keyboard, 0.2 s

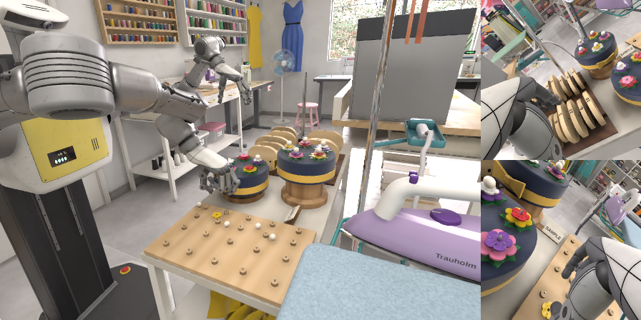R -78 371 652, 0 100 0, 93 0 -37, 24, tips 15 23 122, 17 79 124, 7 47 80, -11 43 71. L -40 182 1059, 0 100 0, -93 0 37, 104, tips 9 10 133, 25 -112 135, 6 -113 135, -11 -113 131. Base. Camera 452, -2 38 92, 100 5 0

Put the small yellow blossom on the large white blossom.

R> a6 f19 s8 e1 z2 thumb -1 -5 4 index 1 -4 0 middle 0 0 -3
